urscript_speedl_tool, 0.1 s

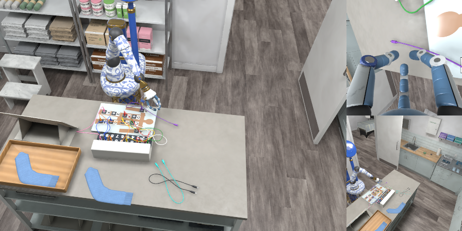R -89 1676 1488, 49 77 -41, -39 62 69, 24, tips 0 -20 147, 17 10 147, -18 10 147. Base. Camera 1796, 1 76 65, 100 -1 0

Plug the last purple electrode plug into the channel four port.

speedl(in_tool([-0.116, -0.055, 0.203, 0.09, -0.53, -1.27]), a=5)
rq_move(211)
set_thumb([0.000, 0.000, 0.000])
set_index([0.000, 0.000, 0.000])
set_middle([0.000, 0.000, 0.000])
set_base([0.000, 0.000, 0.00])
